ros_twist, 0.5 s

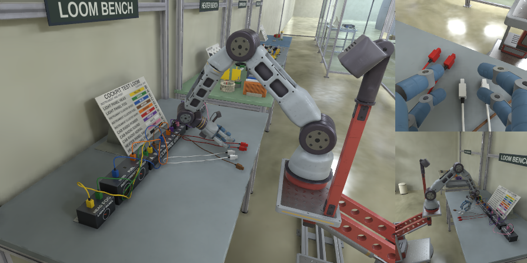R 636 -129 80, -71 -42 -57, -51 86 0, 42, tips 18 -29 147, 18 29 147, -18 29 147, -18 -29 147. Base. Camera 420 1015 679, 28 -86 -44, -94 -33 4

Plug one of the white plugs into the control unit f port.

twist: {linear: {x: 0.001, y: 0.003, z: -0.059}, angular: {x: 0.00, y: 0.00, z: 0.00}}
gripper: {position: 0.023}
thumb: {thumb_x: 0.000, thumb_y: 0.022, thumb_z: 0.000}
index: {index_x: 0.000, index_y: -0.021, index_z: 0.000}
middle: {middle_x: 0.000, middle_y: -0.023, middle_z: 0.000}
ring: {ring_x: 0.000, ring_y: 0.024, ring_z: 0.000}
cmd_vel: {linear: {x: 0.000, y: 0.000}, angular: {z: 0.000}}
